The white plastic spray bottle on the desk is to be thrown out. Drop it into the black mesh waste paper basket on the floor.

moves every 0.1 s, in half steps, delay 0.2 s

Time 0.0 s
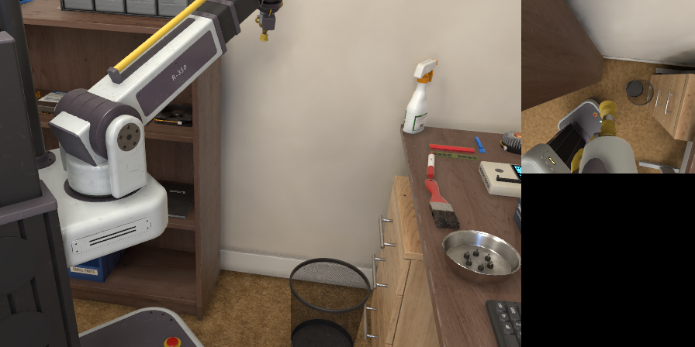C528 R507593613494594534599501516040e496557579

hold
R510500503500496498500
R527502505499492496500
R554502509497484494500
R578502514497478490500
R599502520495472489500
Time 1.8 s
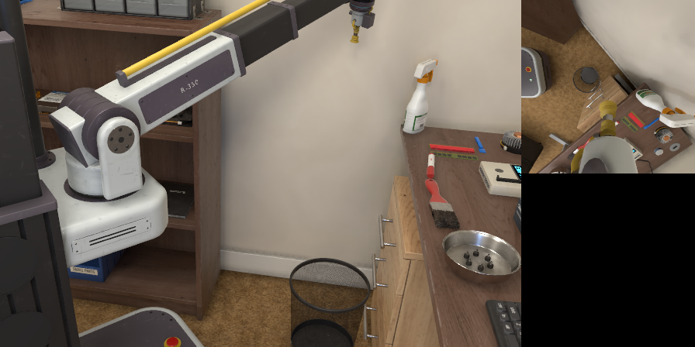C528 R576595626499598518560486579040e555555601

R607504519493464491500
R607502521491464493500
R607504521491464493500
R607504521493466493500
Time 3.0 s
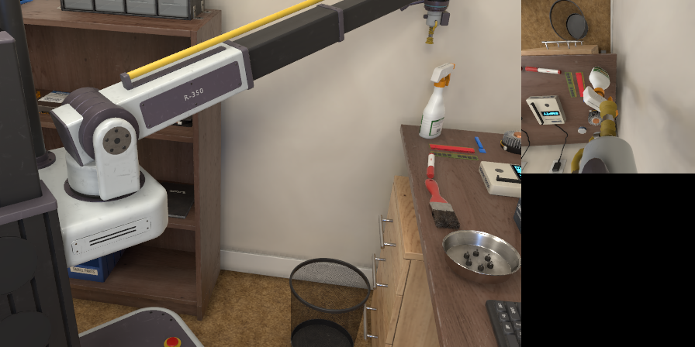C528 R631597636504600504494497600040e609554620

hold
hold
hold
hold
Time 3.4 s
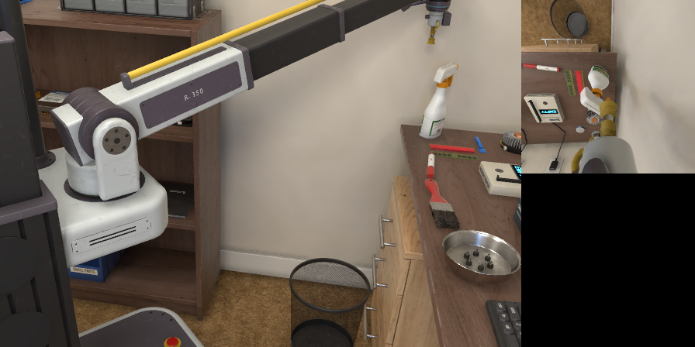C528 R632597636504600504493497600040e610555620

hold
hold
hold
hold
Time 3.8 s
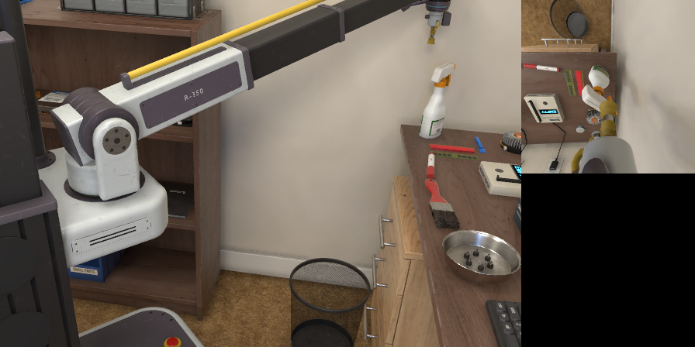C528 R632597636504600504493497600040e610555620

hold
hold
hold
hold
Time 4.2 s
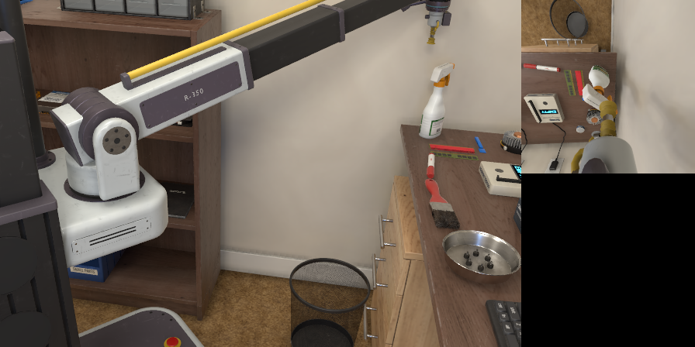C528 R632597636504600504493497600040e610555620

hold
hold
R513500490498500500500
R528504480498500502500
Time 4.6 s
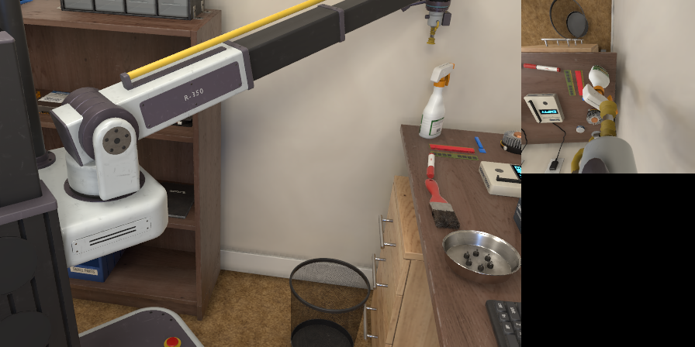C528 R632597636504600504493497600040e610555620

R543506470497500504500
R546508468497500504500
R541506473497500504500
R529506478496500502500
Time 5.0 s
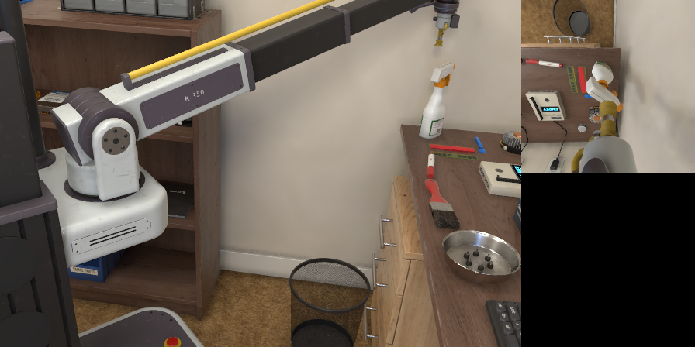C528 R638598632502600502493498600040e615555618

R515502490
hold
hold
hold
